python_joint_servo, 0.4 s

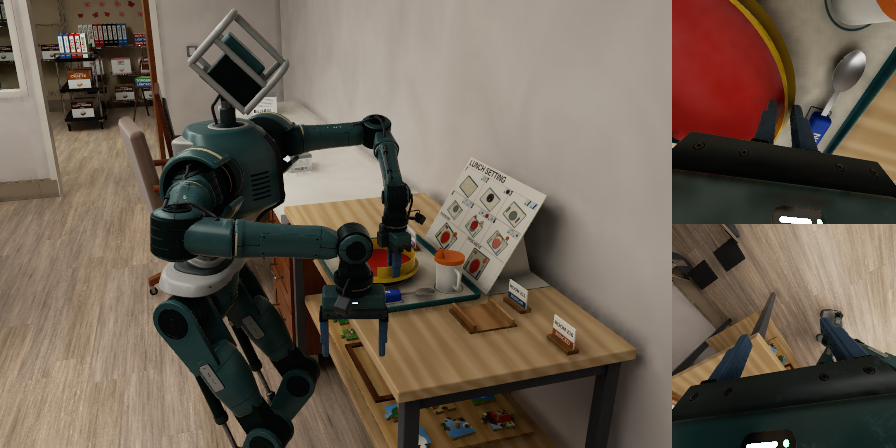R joints 105 73 -110 94 -86 84 -84, 444 -435 947, 0 0 -100, -97 -25 0, 92. L joints 95 31 -114 104 89 -69 106, 428 112 856, 0 0 -100, 55 -83 0, 19. Torso joints 386. Base. Camera 668 -1397 1562, -24 91 -35, 97 25 -1
right.servo_j([1.839, 1.271, -1.922, 1.642, -1.499, 1.473, -1.467])
right.gripper.move(0.092)
left.servo_j([1.651, 0.538, -1.982, 1.810, 1.555, -1.197, 1.847])
left.gripper.move(0.019)
torso.move(0.386)
base.move(0.000, 0.000, 0.000)

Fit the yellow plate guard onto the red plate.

left.servo_j([1.687, 0.555, -1.955, 1.835, 1.589, -1.236, 1.852])
